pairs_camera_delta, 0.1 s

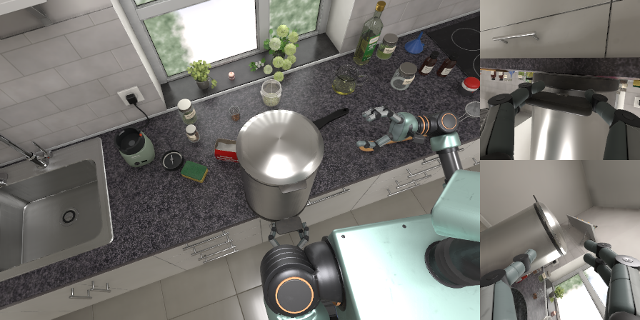R 360 -85 833, -99 9 -13, 0 -80 -61, 74, tips 0 -46 145, 12 45 147, -12 45 147. L 173 242 1044, 10 -73 67, -99 -1 14, 73, tips 0 48 145, 12 -31 146, -12 -55 146. Camera 1088, -9 -45 -89

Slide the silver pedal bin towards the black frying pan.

R: position x=+1 y=+0 z=+0 grip=+1 thumb thumb_x=+0 thumb_y=+0 thumb_z=+0 index index_x=+0 index_y=+0 index_z=+0 middle middle_x=+0 middle_y=+0 middle_z=+0 | L: position x=+0 y=-1 z=-2 rotation rx=+0.2 ry=-0.4 rz=+0.7 grip=+29 thumb thumb_x=+0 thumb_y=+15 thumb_z=+0 index index_x=+0 index_y=-29 index_z=+0 middle middle_x=+0 middle_y=-5 middle_z=+0
